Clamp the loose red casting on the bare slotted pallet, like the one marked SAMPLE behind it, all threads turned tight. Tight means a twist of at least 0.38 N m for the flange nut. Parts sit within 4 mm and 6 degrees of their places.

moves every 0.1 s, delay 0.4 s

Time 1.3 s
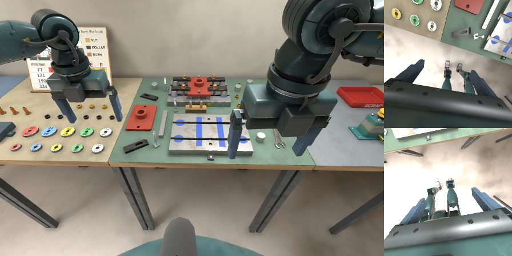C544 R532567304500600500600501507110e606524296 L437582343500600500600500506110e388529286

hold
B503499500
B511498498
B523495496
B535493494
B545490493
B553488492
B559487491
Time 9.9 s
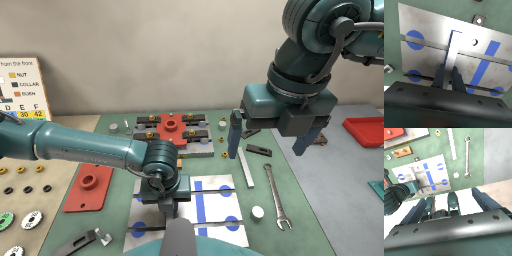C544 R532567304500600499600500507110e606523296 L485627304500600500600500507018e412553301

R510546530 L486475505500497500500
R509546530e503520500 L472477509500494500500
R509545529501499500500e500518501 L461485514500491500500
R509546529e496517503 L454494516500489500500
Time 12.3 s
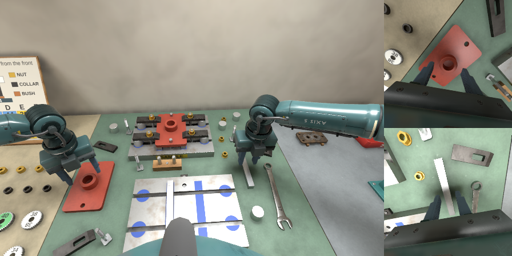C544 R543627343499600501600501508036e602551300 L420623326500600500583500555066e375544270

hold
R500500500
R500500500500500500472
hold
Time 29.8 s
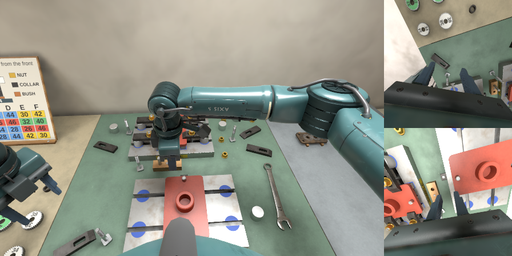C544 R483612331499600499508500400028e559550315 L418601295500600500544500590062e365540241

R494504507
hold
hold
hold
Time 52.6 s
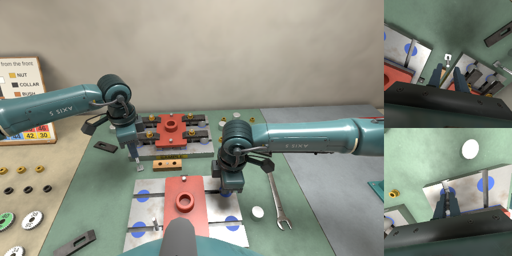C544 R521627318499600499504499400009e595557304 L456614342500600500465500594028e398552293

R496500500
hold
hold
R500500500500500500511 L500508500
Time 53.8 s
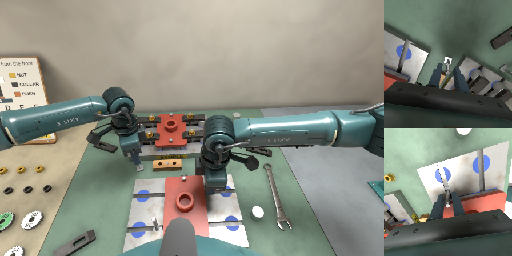C544 R511621317498600500504500400020e586556308 L456623342500600500465501594028e399556293

R536476492500490500500
R547483490500488499500
R550490490500487499500
R550494490499486500500
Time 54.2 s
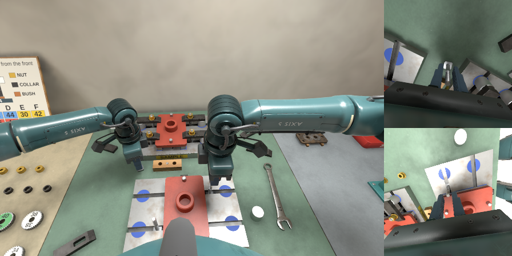C544 R514609317498600500506500400020e588550308 L456631342500600499465501594018e400559293

R551497490499486500500
R551498489500486499500
R551499489500486499500
R551499489500486499500
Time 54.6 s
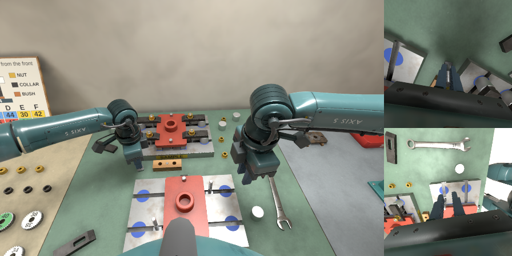C544 R533602313498600501524501403020e605545299 L456631342500600499465501594009e400560293

R550499490499487499500
R542499491499489499500
R531499493500491499500
R517500496
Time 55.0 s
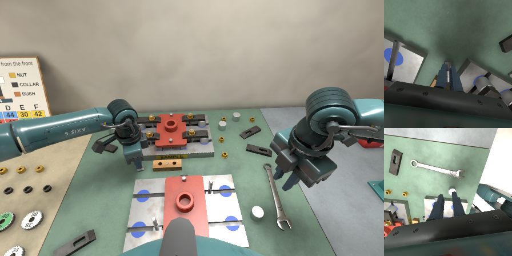C544 R555602309498600501543501410020e622543280 L456631342500600499465501594009e400560293

hold
hold
R500500501499500500500
hold
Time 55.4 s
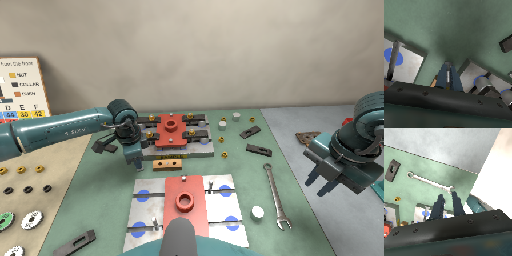C544 R571601306499600501556501417020e631541261 L456631342500600499465501594009e400560293

L500500500
L500499500
L500490500
L500480499
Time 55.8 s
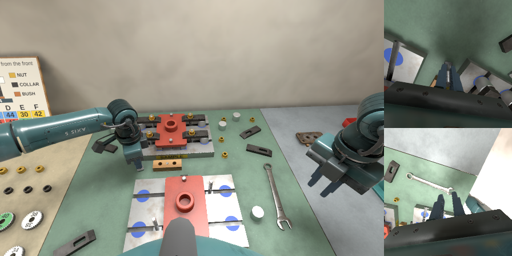C544 R572601306499600500556500417020e631541259 L456631342500600499465501594009e400560293

L499471496500501500500e493483500
L499468490500503500500
L498471476500507500500
L497478462500511500500
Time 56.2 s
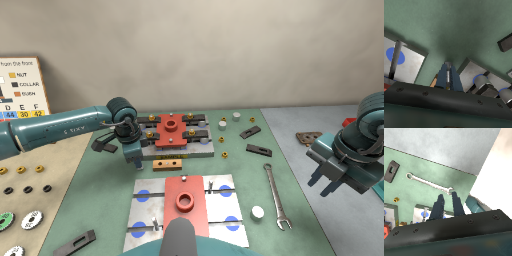C544 R572601306499600500556500417020e631541260 L456628342500600500465501594009e400559293

L496488454500514500500
L496498453499515500500
L497513458499513500500
L497524468499509500500
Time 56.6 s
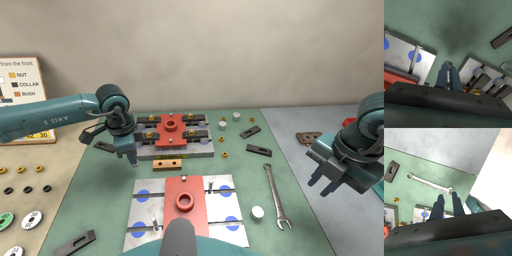C544 R571601306499600500556500417020e631541260 L455616335500600500472500596009e395552291

L498525482499505500500
L499520494
L500517499
L500514499
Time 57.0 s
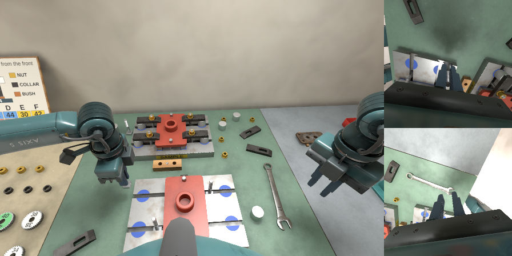C544 R571601306499600500556500417020e631541260 L454617317500600500491500600009e386552284

L500508500
hold
hold
hold
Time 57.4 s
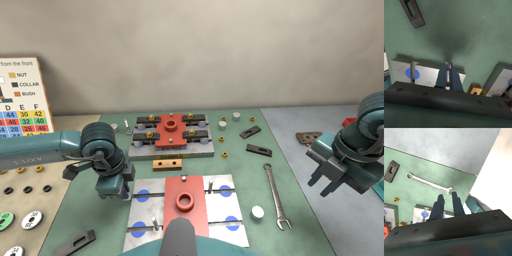C544 R571601306499600500556500417020e631541260 L453626313500600499494501600009e386556282

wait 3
L501500500
L503500500
L503500500
L503500500
hold
L502501500
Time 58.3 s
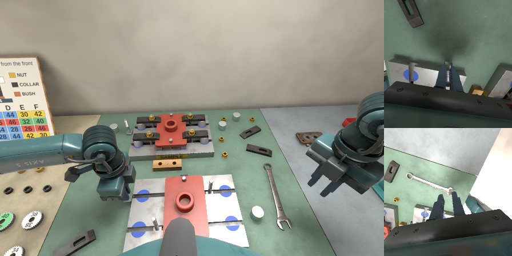C544 R571601306499600500556500417020e631541260 L453627313500600499494501600009e386557282

L503502500
L504501500
L504500501
L505500501
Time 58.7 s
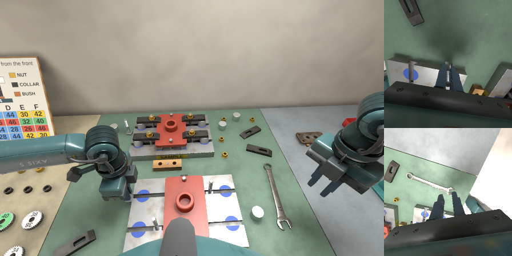C544 R572601306499600500556500417020e631541260 L454627314500600499494501600009e387557283

L504500500
L502500500
hold
hold
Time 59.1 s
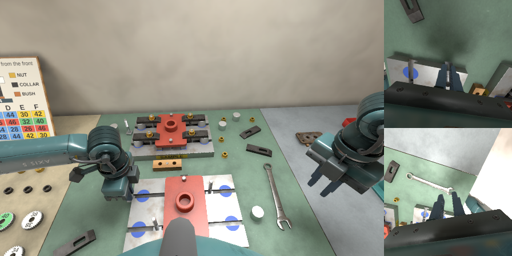C544 R571601306499600500556500417020e631541260 L456627314500600499494501600009e388558283

L509500501
L518500501
L523500501
L524500501
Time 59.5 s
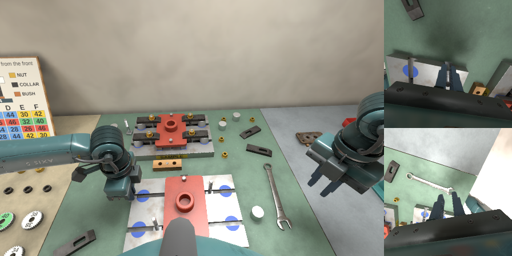C544 R571601306499600500556500417020e631541260 L457627314500600499494501600009e388558284

L524500501
L524500502e520501514
L523500502
L520500502
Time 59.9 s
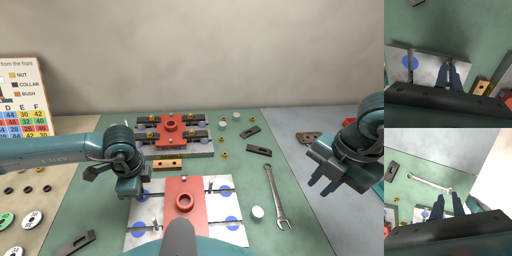C544 R571601306499600500556500417020e631541260 L464627314500600499494501600009e393559288

L512500501
hold
hold
hold
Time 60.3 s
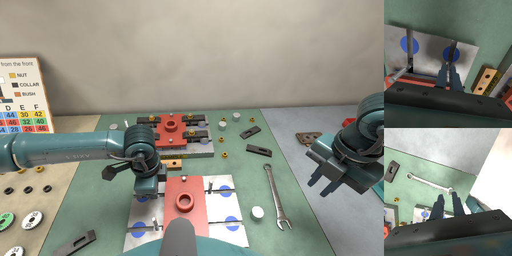C544 R571601306499600500556500417020e631541260 L474628315500600499494501600009e401560294

L499500500500501500511
hold
hold
hold
L501494500
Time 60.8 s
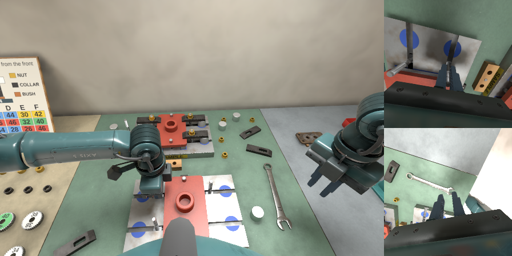C544 R571601306499600500556500417020e631541260 L476628315500600499494501600009e404561295

L501484500500499500500
L501475500
L500471500
L499469500500500500508
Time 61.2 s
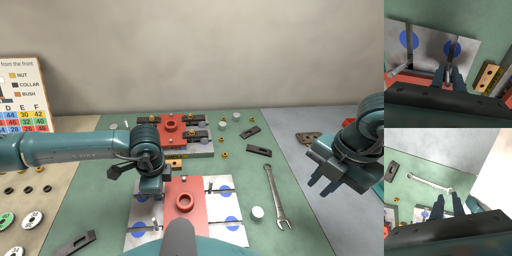C544 R571601306499600500556500417020e631541260 L476628315500600499495501600020e403561295

L496466499500499500500
L485468495500495500500
L469473489500490500500
L456481484500486500500
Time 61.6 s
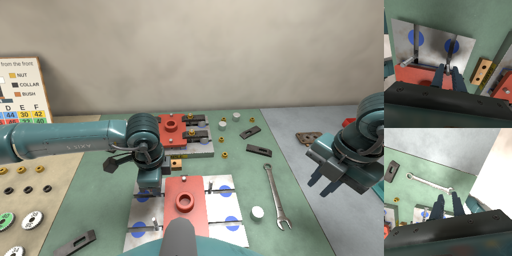C544 R571601306499600500556500417020e631541260 L476619315500600500494500600020e403557296

L449491482500484500500
L453497484500484500500
L461500486499487501500
R500500500 L475500491499492501500
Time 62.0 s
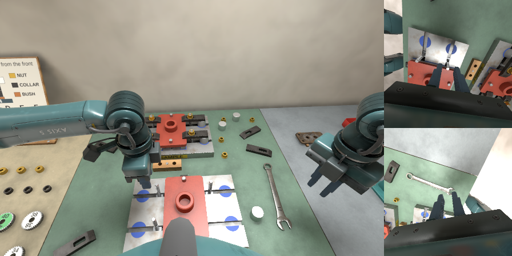C544 R571601306499600500556500417020e631541260 L469605313500600500487500599028e396550292

L488500496
hold
hold
hold
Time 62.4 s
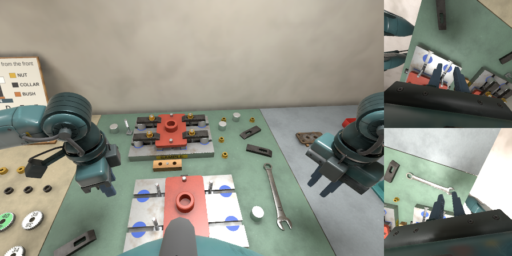C544 R572601306499600500556500417020e631541260 L450603306500600500465500594028e380548277

B500501497
B499503486
B499506471
B498509456
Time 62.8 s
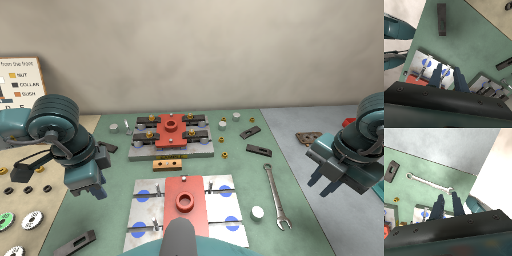C544 R571601306499600500556500417020e631541260 L447603305500600500463500593028e378548274

B497511445
B497513435
B497515429
B497515426
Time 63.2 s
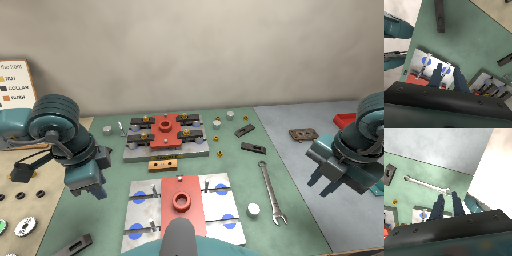C544 R571601306499600500556500417020e631541260 L447603305500600500463500593028e378548274

B497515427
B498514431
B498513439
B498510450
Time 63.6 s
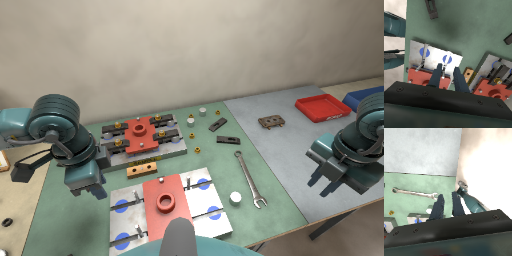C544 R571601306499600500556500417020e631541264 L447603305500600500463500593028e377548271

B498507463
B499504477
hold
hold
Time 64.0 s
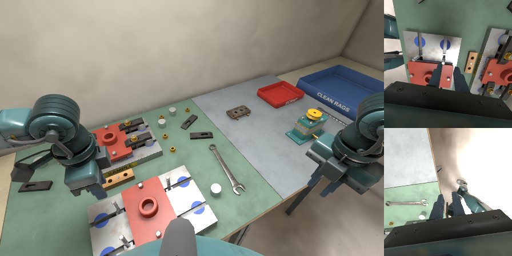C544 R571601306499600500556501417020e631541262 L447603305500600499463500593028e378548272

hold
hold
L489502506
L476504513
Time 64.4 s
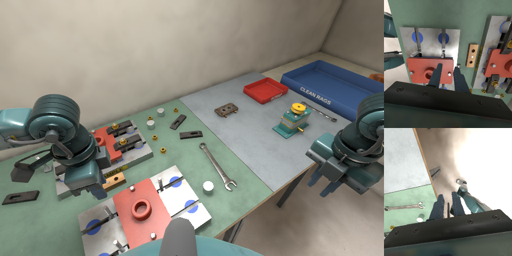C544 R571601306499600500556500417020e631541259 L447603305500600500463500593028e378548274

L464505519
L458506522
L455507523
L455507523500499500500
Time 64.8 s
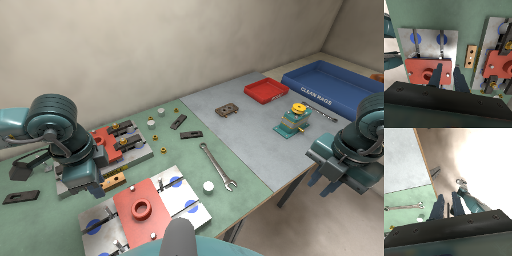C544 R571601306499600500556500417020e631541260 L444603307500600500463500593028e377548273

L454507524
L455507524
L455507524
L455507524
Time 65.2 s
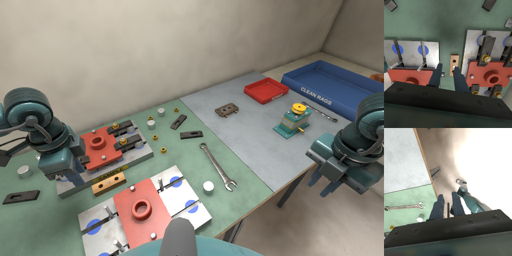C544 R571601306499600500556500417020e631541260 L427606316500600499463501593028e372547264

L454507524
L455507523
L455507523501499500500e503500507
L457507523e505500512
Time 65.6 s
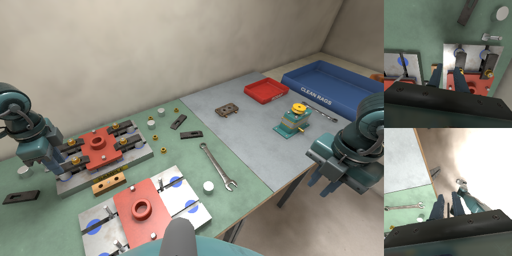C544 R571601306499600500556500417020e631541260 L407609326501600499462501592028e371547260

L464505520e506501514
L473504514500500501500
L485502508
hold
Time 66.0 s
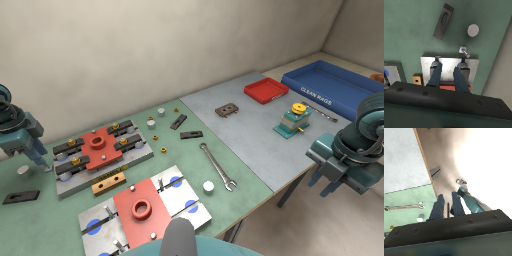C544 R571601306499600500556500417020e631541260 L388612336502600500461501592028e371548262

hold
hold
hold
hold
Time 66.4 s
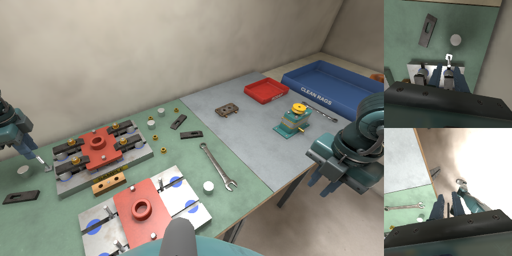C544 R571601306499600500556500417020e631541260 L379614341501600500461501592028e373548266

hold
L500508501
L499516502
L499522501
L499525500
L500526500
